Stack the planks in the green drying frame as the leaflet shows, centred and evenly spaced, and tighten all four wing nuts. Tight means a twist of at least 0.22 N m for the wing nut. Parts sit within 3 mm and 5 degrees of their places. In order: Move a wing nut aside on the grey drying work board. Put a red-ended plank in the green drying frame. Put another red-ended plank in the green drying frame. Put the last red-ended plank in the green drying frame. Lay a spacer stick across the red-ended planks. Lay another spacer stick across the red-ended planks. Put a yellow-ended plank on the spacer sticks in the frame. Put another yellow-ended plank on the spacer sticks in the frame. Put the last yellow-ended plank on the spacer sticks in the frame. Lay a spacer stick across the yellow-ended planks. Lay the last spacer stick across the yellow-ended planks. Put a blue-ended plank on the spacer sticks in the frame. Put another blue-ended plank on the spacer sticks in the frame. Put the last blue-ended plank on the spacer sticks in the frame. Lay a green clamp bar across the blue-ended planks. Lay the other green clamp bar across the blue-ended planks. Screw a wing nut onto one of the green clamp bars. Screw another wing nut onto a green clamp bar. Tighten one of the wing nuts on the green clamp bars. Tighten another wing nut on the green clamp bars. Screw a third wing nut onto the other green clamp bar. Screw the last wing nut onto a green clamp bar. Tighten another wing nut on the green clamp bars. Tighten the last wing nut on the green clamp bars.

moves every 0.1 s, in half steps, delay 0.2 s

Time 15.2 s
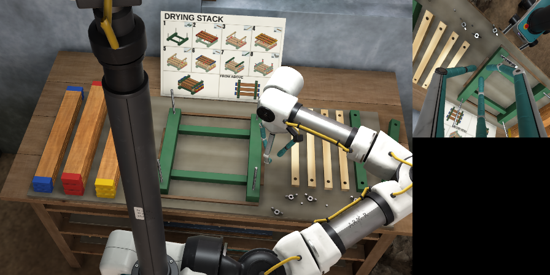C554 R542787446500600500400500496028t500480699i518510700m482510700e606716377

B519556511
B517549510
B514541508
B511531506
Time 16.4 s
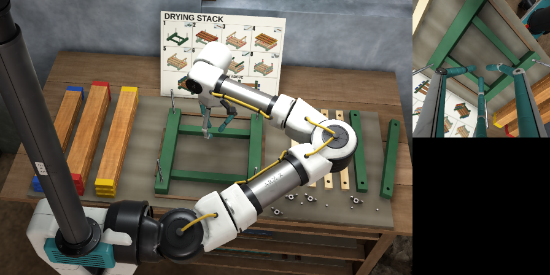C554 R503787467500600500400500491028t500480699i518510700m482510700e567717401

hold
hold
hold
R478494501t500498500i502501500m498501500
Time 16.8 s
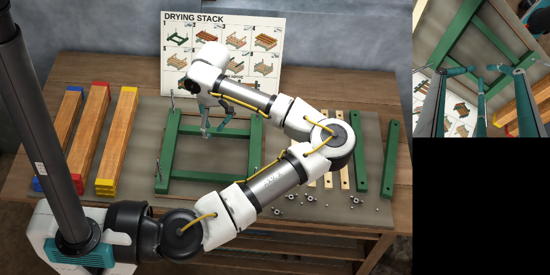C554 R502787467500600500400500491028t500480699i518510700m482510700e566717402

R453492506t500492500i506504500m494504500
R420492511500502500500t500487500i511506500m489506500
R395494516500506500500t500484500i514508500m486508500
R377496518500508500500t500484500i515509500m485509500e435480580
R366496518500508500500t500483500i515509500m485509500e424476583
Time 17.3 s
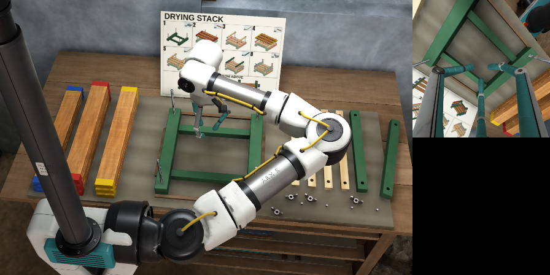C554 R495786468500600500400500491042t500472700i524514700m476514700e563716407

R364494520500506500500t500483500i515509500m485509500
R362496518500506500500t500487500i512507500m488507500
R362498520502508500500
R362498520502508502500e400490569
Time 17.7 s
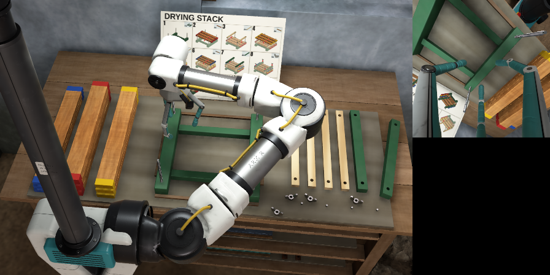C554 R473786472501600500400501496086t500450700i543525700m457525700e549712422

R362496520502508502500e395488563
R364498518500508502500e391494558
R362500520502508500500e390498552
R364506518502506500500e385504547
